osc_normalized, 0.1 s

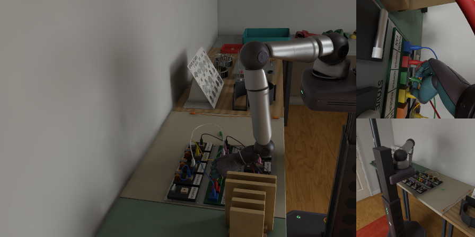R 472 260 44, 61 -39 -69, 61 78 10, 2, tips 16 34 106, 18 57 109, 6 45 63, -10 43 56, -22 42 51. Base. Camera 279 1360 885, 25 -85 -46, -97 -25 -6

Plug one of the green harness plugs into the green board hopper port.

[-0.010, 0.012, 0.003, 0.000, 0.000, 0.000, 0.99, 0.000, 0.000, 0.000, 0.000, 0.000, 0.000, 0.000, 0.000, 0.000, 0.000, 0.000, 0.000, 0.000, 0.000, 0.000, 0.000, 0.000, 0.000]
